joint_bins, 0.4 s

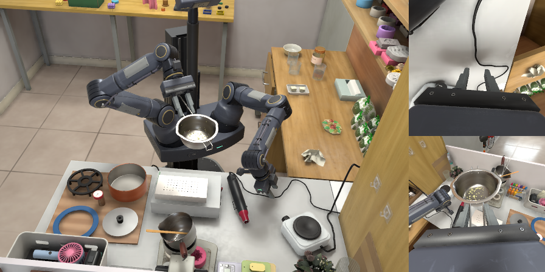R joints 68 32 138 98 104 -94 48, 417 -222 412, 79 1 -61, 1 -100 0, 33. L joints -6 70 47 58 -84 102 88, 599 77 56, 11 48 -87, -65 70 30, 35. Torso joints 359. Base. Camera 1347 -624 1165, -68 35 -65, 43 90 3

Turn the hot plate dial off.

128 128 128 128 128 128 128 54 92 151 102 81 101 131 74 81 128 128 128 128
